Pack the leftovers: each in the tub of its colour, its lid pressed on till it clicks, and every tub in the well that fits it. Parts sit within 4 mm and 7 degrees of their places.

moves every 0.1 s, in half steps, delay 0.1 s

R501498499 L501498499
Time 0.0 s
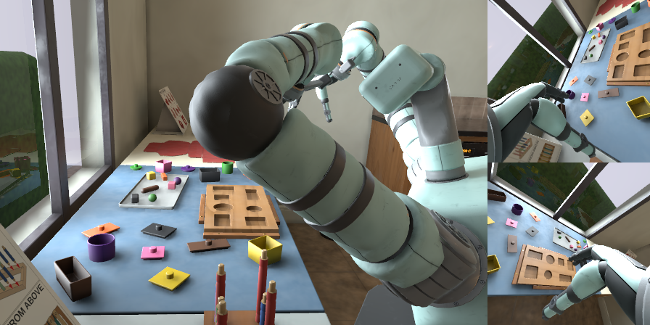C515 R547533473500600500413500550081t513490603i518589604m503590605e612518514 L512540414500600500586500450081t513510603i518411604m503410605e504514335

B501498501
B504492502
B508485505
B513477508
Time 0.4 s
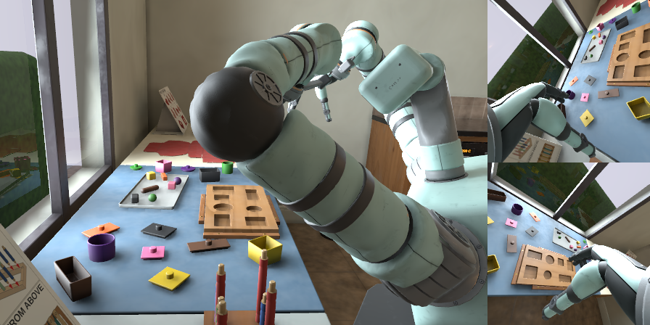C515 R546533474500600501413500550081t513490603i518589604m503590605e611518515 L512540415500600501587500450081t513510603i518411604m503410605e504515337

B517470510
B520463511
B523458513
B526453515
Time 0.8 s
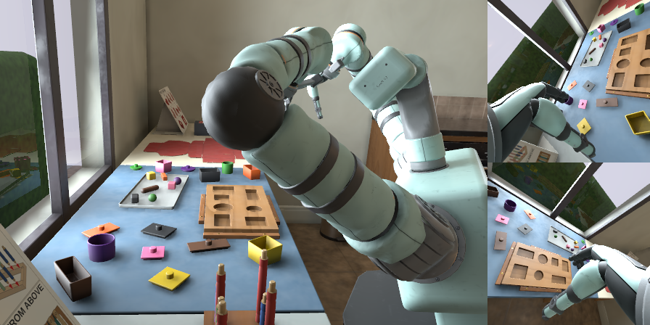C515 R544533489500600500412500547081t513490603i518589604m503590605e608519530 L511541429500600500588500453081t513510603i518411604m503410605e505515348

B528449517
B530445518
B532442518
B533440519
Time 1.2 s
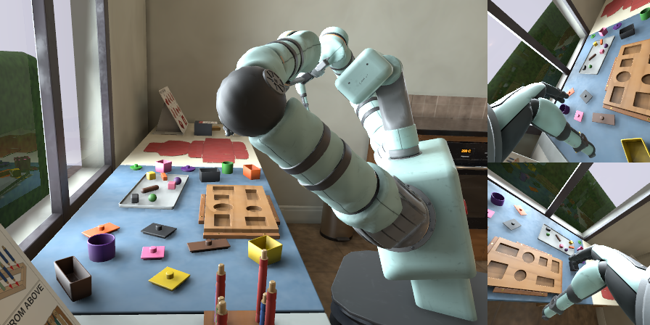C515 R539533511500600500409500542081t513490603i518589604m503590605e601518554 L510540449500600500591500458081t513510603i518411604m503410605e508515368

B533440519
B533441519
B532442519
B531444518
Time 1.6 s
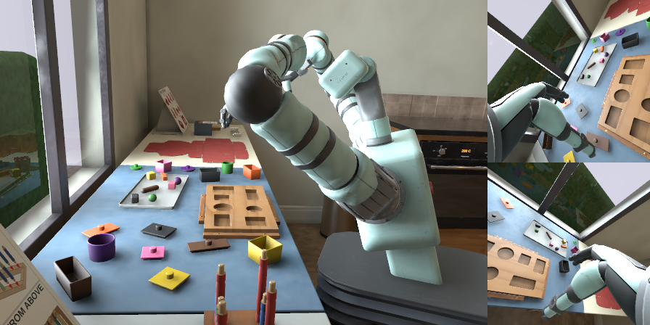C515 R532533538500600500407500537081t513490603i518589604m503590605e591518583 L506540474500600500593500463081t513510603i518411604m503410605e509515392

R503496497 L503496497 B529448517
B526452515
B524456514
B521463512
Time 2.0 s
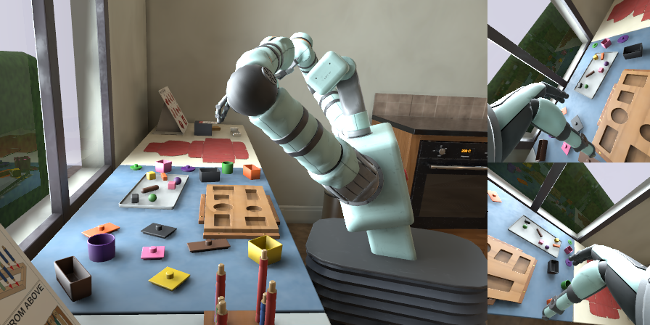C515 R524533559500600500405500532081t513490603i518589604m503590605e581518609 L502540494500600500595500468081t513510603i518411604m503410605e510514413

B517469510
B513475508
B510482506
B505490503
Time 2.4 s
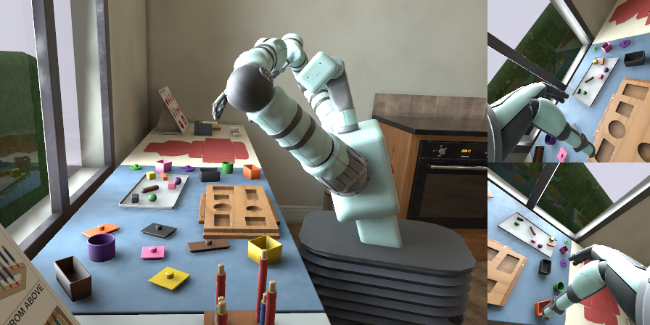C515 R520533571500600500404500529081t513490603i518589604m503590605e574518624 L499540506500600500596500471081t513510603i518411604m503410605e509514425

hold
hold
hold
hold
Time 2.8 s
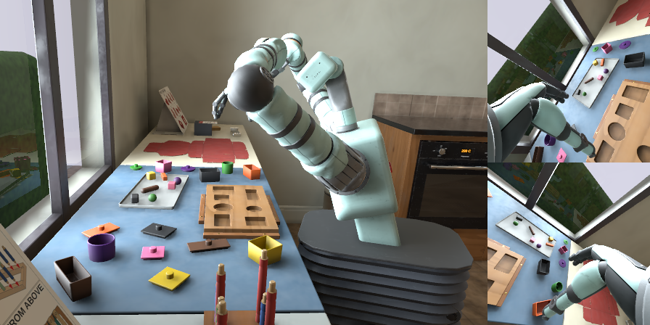C515 R519533572500600500404500529081t513490603i518589604m503590605e573518626 L499540506500600500596500471081t513510603i518411604m503410605e509514428

hold
hold
hold
hold
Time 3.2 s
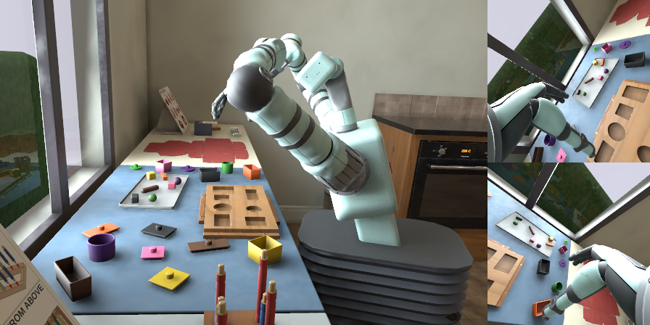C515 R519533572500600500404500529081t513490603i518589604m503590605e573518626 L499540507500600500596500471081t513510603i518411604m503410605e509514428

hold
hold
hold
R503500497497500500500
R503502492493498499500
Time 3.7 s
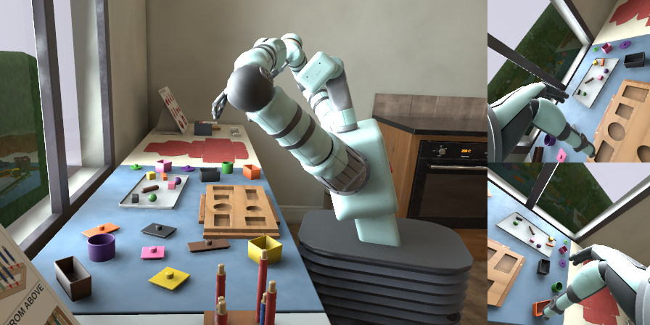C515 R519533572500600500404500529081t513490603i518589604m503590605e573518626 L499540506500600500596500471081t513510603i518411604m503410605e509514428

R501506484487496496500
R501510479480494494500e494514506
R503512472473494493500e499516510
R507512465465494490500e494522511
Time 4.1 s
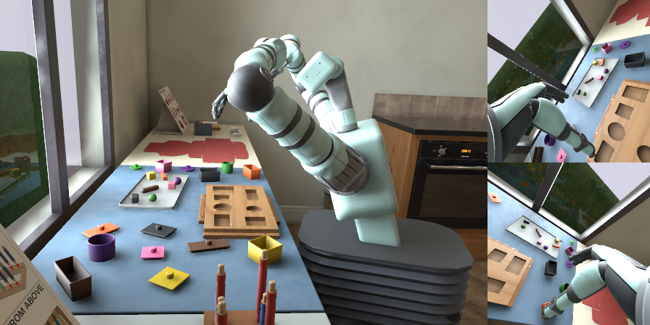C515 R519536568504599488403507525081t513490603i518589604m503590605e572521628 L499540506500600500596500471081t513510603i518411604m503410605e509515428

R510510456458494486500e493526513
R514508449449494483500e494530514
R518498442439496479500e494536517
R524486439431500473500e497538517
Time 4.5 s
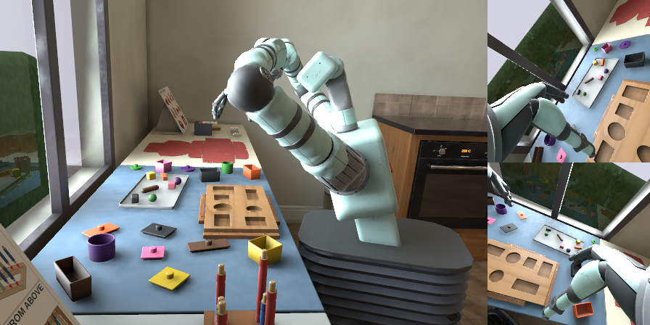C515 R521538558514591460404522517081t513490603i518589604m503590605e571526630 L499540506500600500596500471081t513510603i518411604m503410605e509514428

R525470441422504465500e500542520
R525450446414508456500e503544520
R524430456407512449500e507548521
R516410473402516439500e508548520
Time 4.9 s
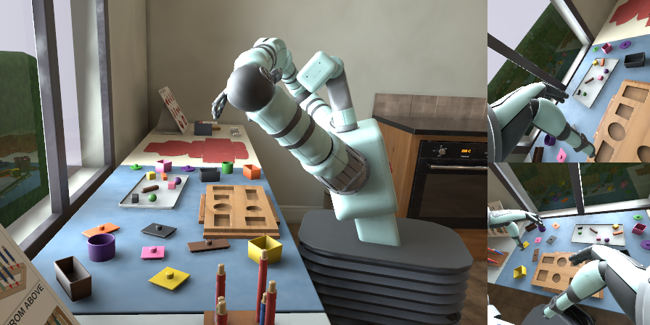C515 R527530544531548418414551498081t513490603i518589604m503590605e572534634 L499540506500600500596500471081t513510603i518411604m503410605e509514428

R500396497400518428500e510548518
R482390524395520418500e514550520
R462392555393520410500e520548517
R441404585391518402500
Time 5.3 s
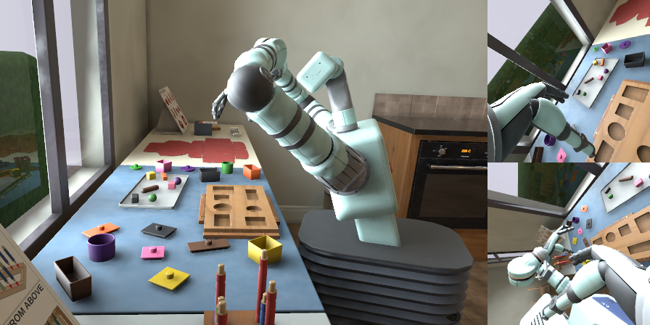C515 R526506543519463409447574458081t513490603i518589604m503590605e575544638 L499540506500600500596500471081t513510603i518411604m503410605e509515428

R424430610390516395500
R412464627390514393500
R407504639388514391500
R411544640391512391500
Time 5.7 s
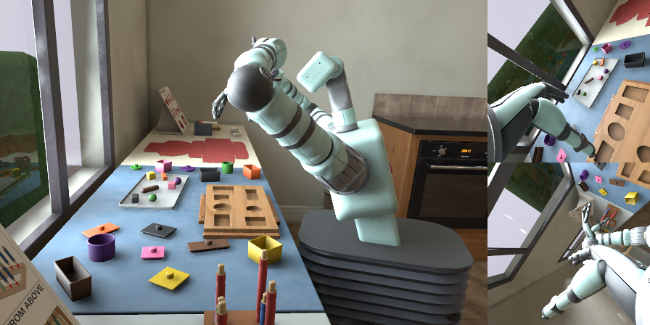C515 R505490572448418476491533406081t513490603i518589604m503590605e583554642 L499540507500600500596500471081t513510603i518411604m503410605e509514428

R424580633393512393500
R442610617395514395500e531528506
R463632596400514400500e527528504
R487644572407516404500e525522503
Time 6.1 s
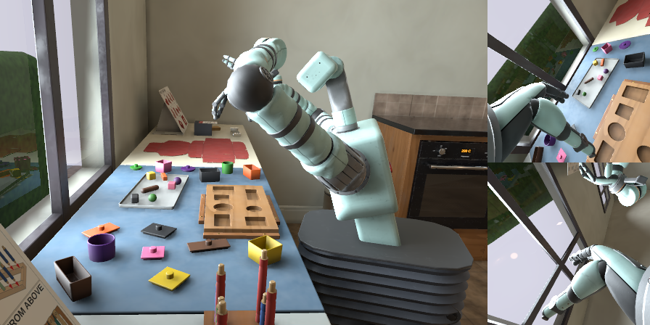C515 R489508599406475524484470406081t513490603i518589604m503590605e590558643 L499540507500600500596500471081t513510603i518411604m503410605e509514428

R511646554414518408500e527516501
R531638540424520412500e530510501
R547620535438524418500e528498500
R559600534453524425500e524492499
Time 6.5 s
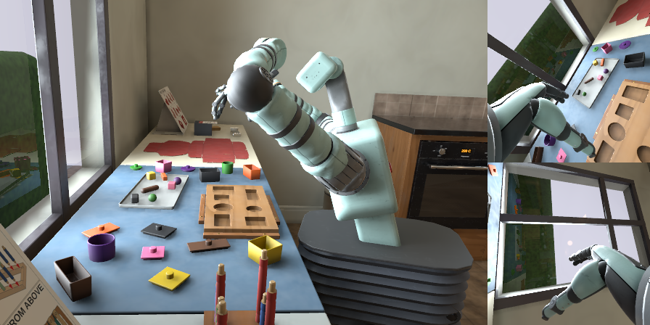C515 R492546614427565522435445447081t513490603i518589604m503590605e599562644 L499540507500600500596500471081t513510603i518411604m503410605e509514428

R566582527466520432500e523496500
R566566518475516441500e516492499
R564550513479514448500e516488499
R561538507483510455500e513488499
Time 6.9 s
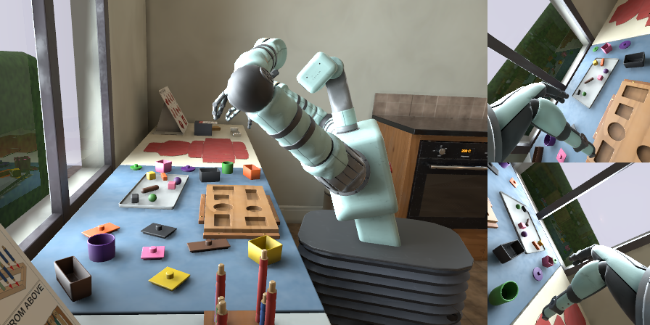C515 R505564619465593511410470468081t513490603i518589604m503590605e603562644 L499540507500600500596500471081t513510603i518411604m503410605e509515428

R554526503489506463500e510486499
R544518501493506470500e508486500
R533512501494504477500e503490500
R521506499497502486500
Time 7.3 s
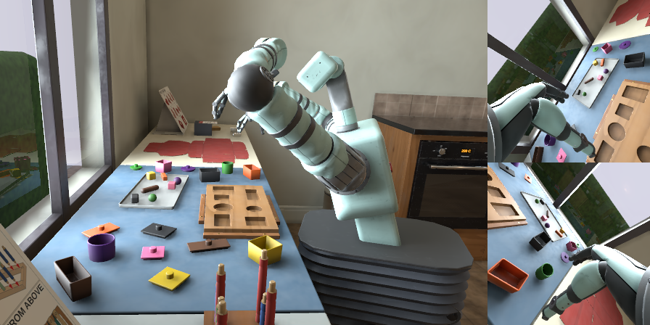C515 R517571620493600502403494476081t513490603i518589604m503590605e606561643 L499540507500600500596500471081t513510603i518411604m503410605e509514428

R511500497499500493500
hold
hold
hold
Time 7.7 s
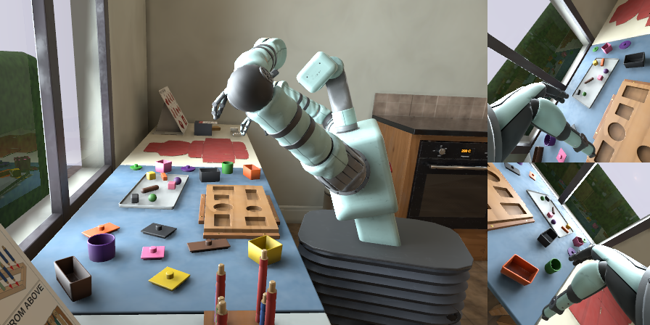C515 R520573620500600500403500477081t513490603i518589604m503590605e606560643 L499540507500600500596500471081t513510603i518411604m503410605e509514428

hold
hold
R506494497
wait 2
R503496497
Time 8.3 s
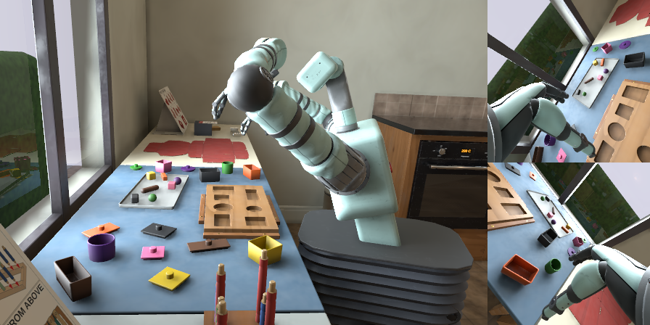C515 R521572620500600500403500477081t513490603i518589604m503590605e607560643 L499540507500600500596500471081t513510603i518411604m503410605e509514428

Lm500501500
Li498500500m500516499
Li496500500m500537488
Li496500500m501547468
Li497500500m502536463
Lm501517473
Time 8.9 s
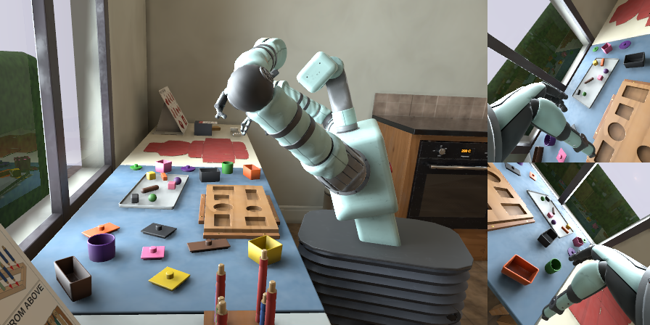C515 R521572620500600500403500477081t513490603i518589604m503590605e607560643 L499540507500600500596500471069t513510603i515411604m504447593e509515428

Lm501504488
Lm500502494
Lm500500495
L492506503500502500500t500494501i500505501m500500497
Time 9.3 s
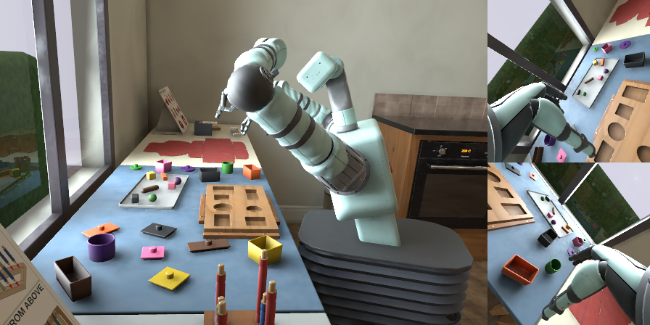C515 R521572620500600500403500477081t513490603i518589604m503590605e607560643 L499540507500600500596500471061t513511603i513411604m505463566e509515428

L477518511500504500500t500489501i500511501
L459534521500506500500t500488501i500512501
L445548530500510500500t500487500i500513500
L432560537501512501500t500488500i500513500
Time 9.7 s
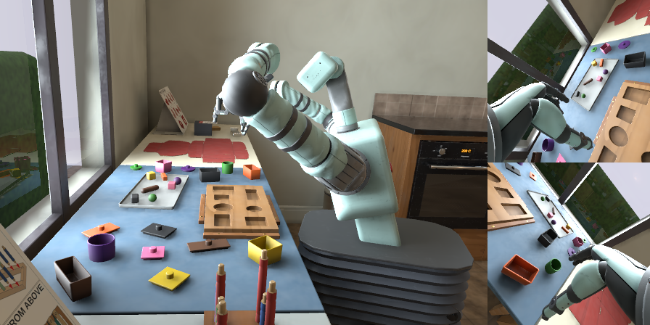C515 R521572620500600500403500477081t513490603i518589604m503590605e607560643 L494545510500600500595499468046t513501605i513421605m505463563e505518430

L421568542501514501500t500488500i500513500
R503496497 L414572547501514501500t500497500i500502500
L412574548501514501500t500491499i500508499m500500498
L414576547501514501500t500499500i500502500m500500499
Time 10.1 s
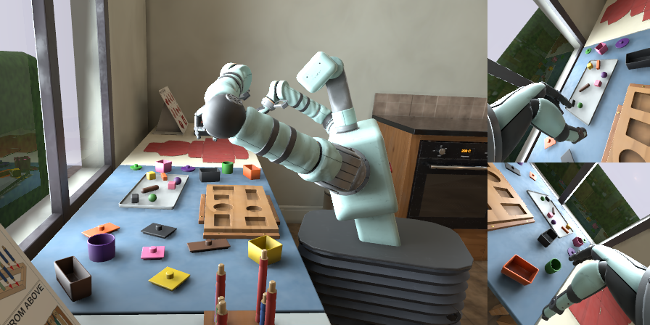C515 R521572620500600500403500477081t513490603i518589604m503590605e607560643 L477560519501600499591499459027t513488605i513435605m505463563e495532436

L414576547501514501500t500497500i500504500
L412574548503516503500t500499500i500502500m500500501
L412574548503516503500t501488498i501512498m500500499
L412576545501514504500t500498500i499500500m500500501
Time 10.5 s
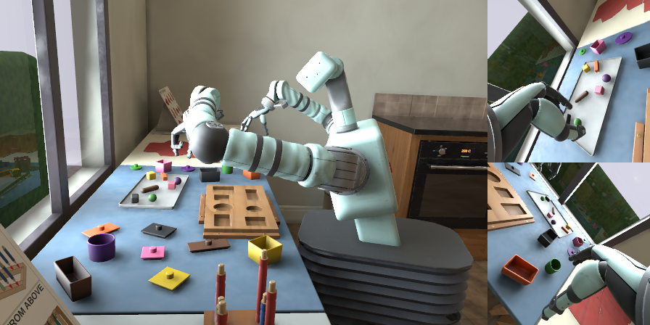C515 R521572620500600500403500477081t513490603i518589604m503590605e607560643 L457577531501600500586499449022t513485604i513438605m505463562e488548446

L415574545501514504500t500495500i500504500m500500501
L422566544501514501500t499503501i499495501m500500501
L432558537501512501500
L448544527501508504500
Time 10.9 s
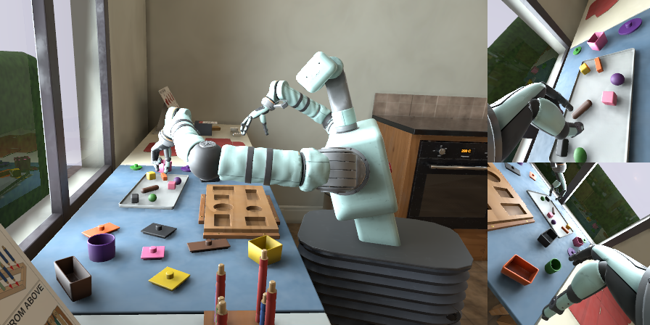C515 R521572620500600500403500477081t513490603i518589604m503590605e607560643 L438594541502600499580498440015t513480604i513442605m505464562e486561460

L462530518501506504500i500498500
L479516510t500501500
R503496497
L500496497501500501500
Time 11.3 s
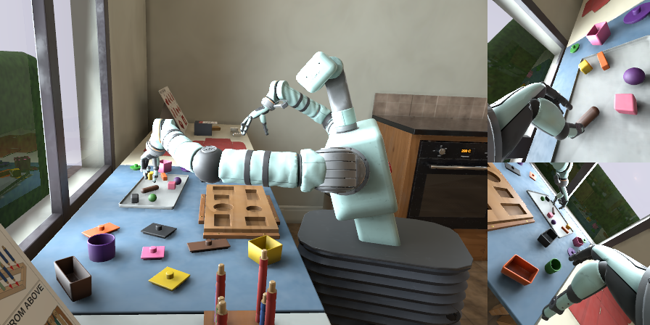C515 R521572620500600500403500477081t513490603i518589604m503590605e607560643 L429602546501600499576499436018t513482605i513439605m505464562e488565470

hold
Lt500499500
L503504497t500498500i500501500
L504516496t500495499i500504499m500500498
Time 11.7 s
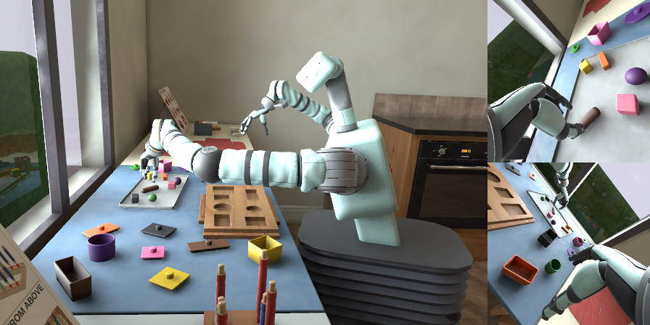C515 R521572620500600500403500477081t513490603i518589604m503590605e607560643 L429602546500600500576500436019t513482605i513439605m505464562e488566470

L506522497t500498500i500502500m500499500
L503522497t500497500i500502500m500499500
L503520497t500497500i500502500m500500499
L503518497t500499500i500501500m500500501
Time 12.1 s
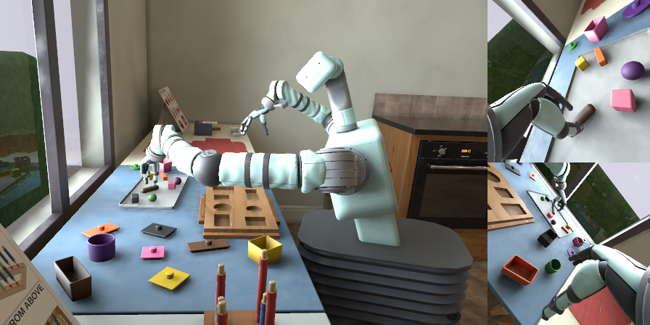C515 R521572620500600500403500477081t513490603i518589604m503590605e607560643 L429607546500600500576500436015t513479604i513441605m505463562e488568469

L503512497t500502500
Li500499500m500500501
hold
Lt500497500i500502500
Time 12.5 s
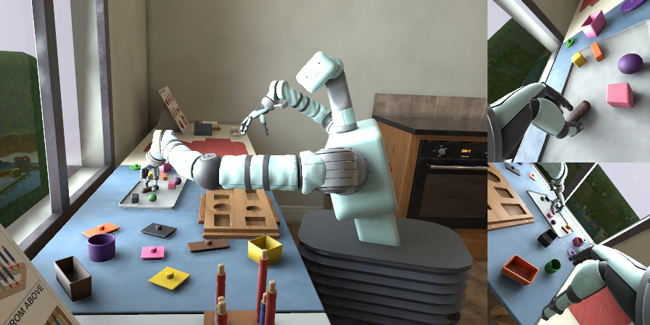C515 R521572620500600500403500477081t513490603i518589604m503590605e607560643 L429610546500600500576500436015t513480604i513441605m505463562e488570469

Lt500495500i500504500
hold
Lt500496500i500504500
Lt500501500i499500500
Lt500497499i500503499m500500499
Lt500496499i500503499m500500497
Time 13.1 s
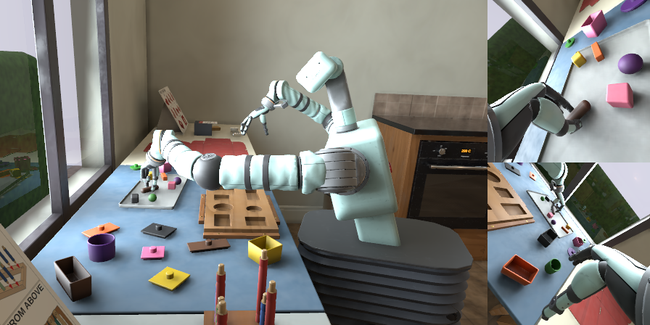C515 R521572620500600500403500477081t513490603i518589604m503590605e607560643 L429610546500600500576500436008t513475604i513445605m505463562e488570469

hold
Lm500500497
Lt500498500
Li500503500m500500498
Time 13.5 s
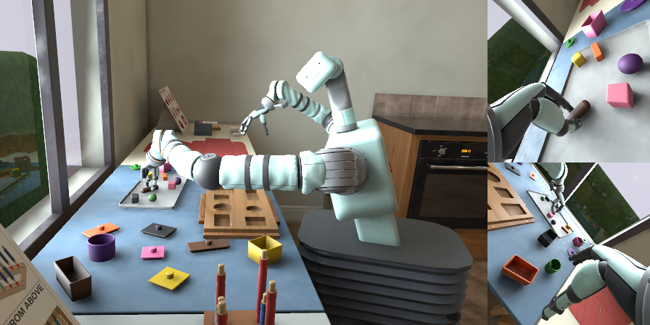C515 R521572620500600500403500477081t513490603i518589604m503590605e607560643 L429610546500600500576500436007t513474604i513446605m505463559e488570469

hold
Lt500497499
L503494497
L504494496i501504499
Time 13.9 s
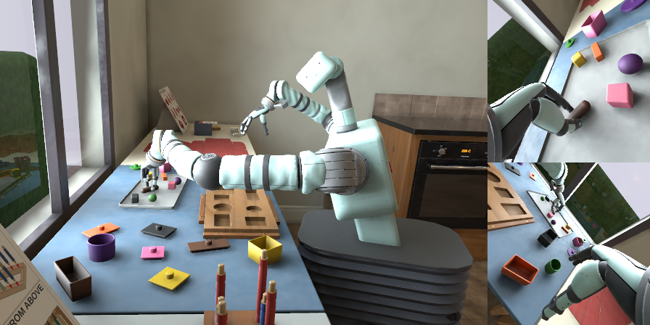C515 R521572620500600500403500477081t513490603i518589604m503590605e607560643 L429610546500600500576500436006t513474604i513446605m505463557e488570469

hold
hold
L503476494500498500500
L501456487500496500500
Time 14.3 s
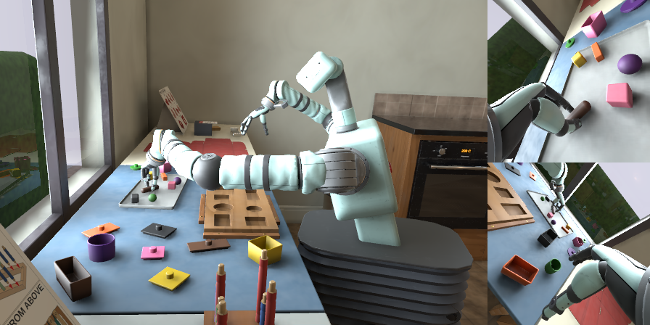C515 R521572620500600500403500477081t513490603i518589604m503590605e607560643 L429609546500600500577500436006t513474604i513447605m505463557e488570469

L501452467501490501500
L501460445501484501500
L500476418501478499500
L497486395500472497500
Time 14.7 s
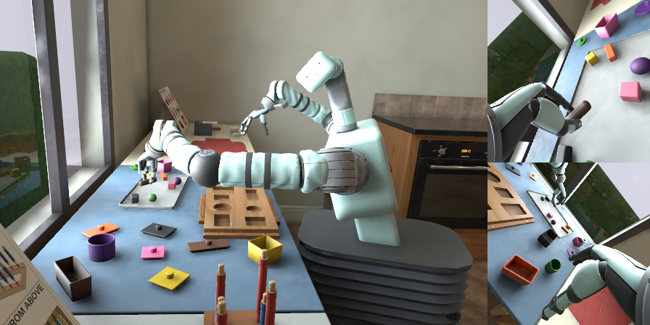C515 R521572620500600500403500477081t513490603i518589604m503590605e607560643 L429600537499600500582501443006t513474604i513447605m505463557e487566462

L497490381499466499500
L499492374500462500500
L497492373500462500500e517484412
L497490373499464499500e523480418
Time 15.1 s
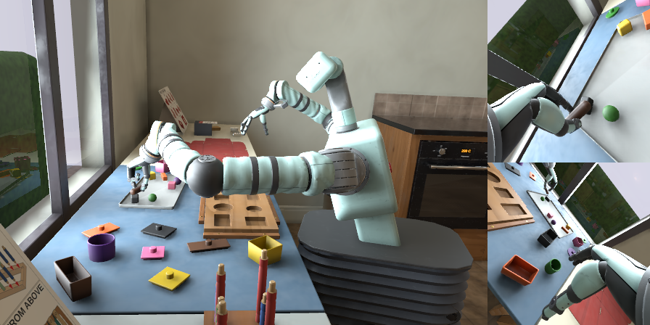C515 R521572620500600500403500477081t513490603i518589604m503590605e607560643 L428599511499600501594501467006t513474604i513447605m505463557e488564441

L499492371499464499500e527482425
L497490370499462499500
L497490373499462499500
L497492373499462499500t501496499
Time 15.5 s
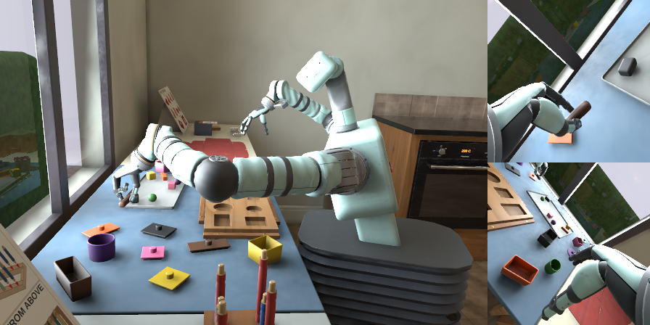C515 R521572620500600500403500477081t513490603i518589604m503590605e607560643 L427597483499600500600501495006t513474604i513447605m505463557e494559422

L497492373500462500500
L497490373500462500500
L499490374499464499500
L497490376499464499500
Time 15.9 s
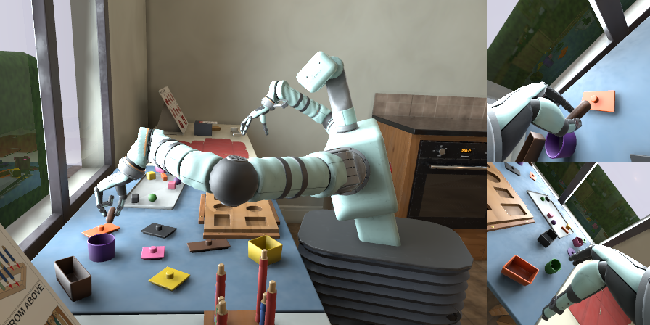C515 R520572619500600500403500477081t513490603i518589604m503590605e607560643 L426596455500600500597500523006t513474604i513447605m505463557e503556409

L497492376500462500500
L497492376500464500500
L499490380499464501500
L499490388497466500500
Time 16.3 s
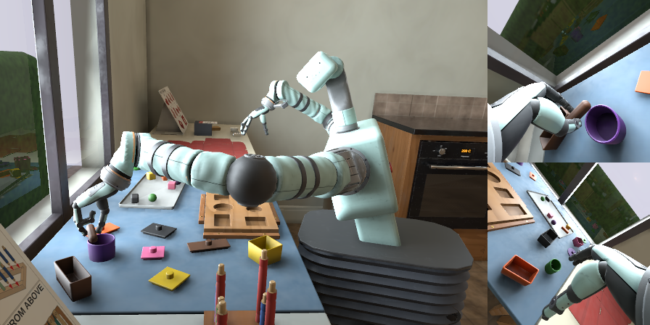C515 R520572619500600500403500477081t513490603i518589604m503590605e607560643 L425595427500600501587500549006t513474604i513447605m505463557e511553401

L499492408499472499500
L499496428500480500500
L500506452499486501500
L501514476499492501500
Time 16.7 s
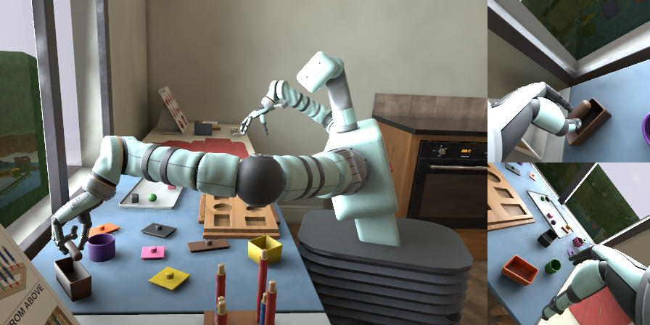C515 R520572619500600500403500477081t513490603i518589604m503590605e607560643 L425594408500600501576500565006t513474604i513447605m505463557e514551399

L503510492
L503502497
hold
hold
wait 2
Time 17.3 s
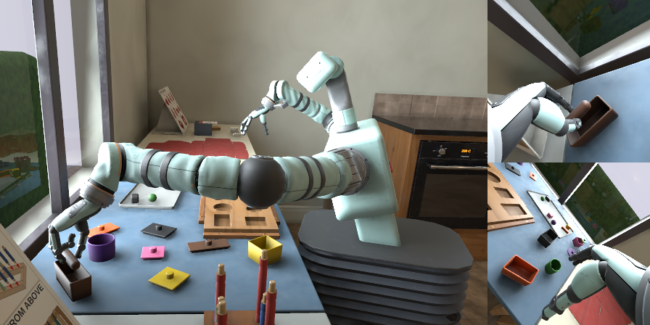C515 R520572619500600500403500477081t513490603i518589604m503590605e607560643 L425597406500600500574500567006t513474604i513447605m505463557e514552398

L501496504
hold
hold
hold
L503506503500498500500
